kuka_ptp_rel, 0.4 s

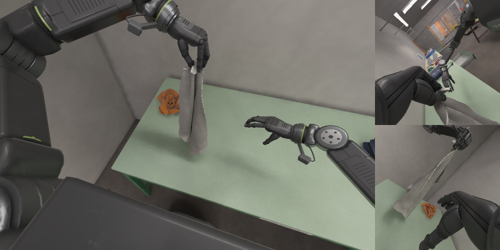R joints 31 55 -43 104 108 -43 -55, 487 -139 1108, 14 43 -89, 31 84 45, 81, tips 13 -11 103, 18 89 104, 3 90 105, -10 90 102, -23 85 87. L joints 104 52 -89 99 138 -64 -49, 472 100 1352, -2 -26 -97, 3 97 -26, 2, tips 14 -29 106, 18 -44 106, 4 -43 106, -11 -39 103, -23 -40 92. Torso joints 925. Base. Head 17 54. Camera 124 21 1585, 56 17 -81, 29 -96 0

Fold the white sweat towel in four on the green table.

R: PTP_REL {A1 -0.61, A2 -1.85, A3 1.12, A4 -2.38, A5 3.24, A6 -3.09, A7 -5.46}
L: PTP_REL {A1 -1.22, A2 -1.35, A3 1.26, A4 -2.19, A5 1.40, A6 -3.63, A7 -3.66}
L: GRIP(0.0)
